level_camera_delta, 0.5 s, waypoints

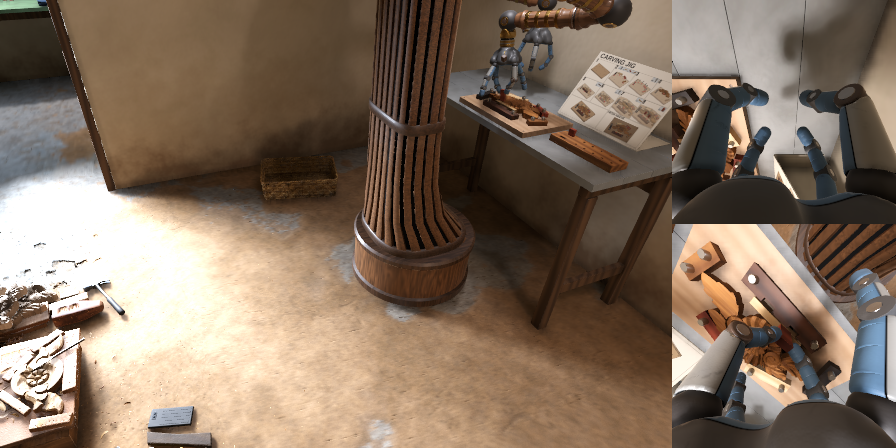R 752 695 2009, 8 98 -20, -37 22 90, 19, tips 0 -18 178, 116 0 177, 0 21 178, -116 0 177. L 965 666 2285, 0 100 0, 39 0 92, 67, tips 0 43 179, 43 0 179, 0 -44 179, -44 0 179. Base. Camera 808, 1 58 81, 100 -1 0

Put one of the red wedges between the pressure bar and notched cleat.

R490506519499500500485t500521486i500500500m500469479r500500500 L500500500t500500500i500500500m500500500r501500500 B500500500
